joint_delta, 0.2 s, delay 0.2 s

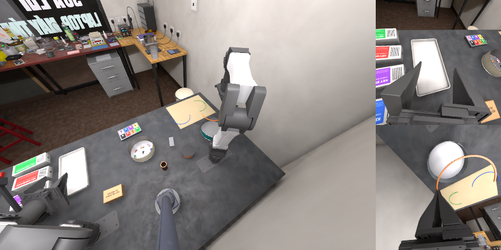R joints -41 -11 100 85 89 -19, 201 -438 180, 9 -6 -99, 38 93 -2, 1. L joints -53 -38 157 40 36 118, 292 341 121, 77 -31 -55, -36 -93 2, 75. Camera -96 -39 638, 52 -31 -79, -52 -86 0

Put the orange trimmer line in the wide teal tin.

R461504649351496461499
